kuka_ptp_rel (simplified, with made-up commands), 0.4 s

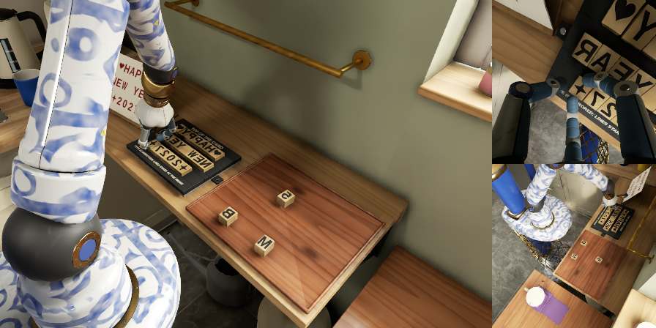R joints -22 28 16 115 20 28 108, 397 325 46, -1 35 -94, 0 -94 -35, 26, tips 0 -19 145, 21 9 146, -21 9 146. Torso joints 584. Base. Camera 20 -359 605, 57 51 -65, 69 -72 4

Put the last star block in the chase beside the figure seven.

PTP_REL {A1 -0.05, A2 0.11, A3 -0.03, A4 0.03, A5 0.07, A6 -0.14, A7 -0.08}
GRIP(23.3)
SET_thumb({thumb_x 0.0, thumb_y -3.8, thumb_z 1.5})
SET_index({index_x 3.9, index_y 2.2, index_z 1.2})
SET_middle({middle_x -4.1, middle_y 2.2, middle_z 1.3})
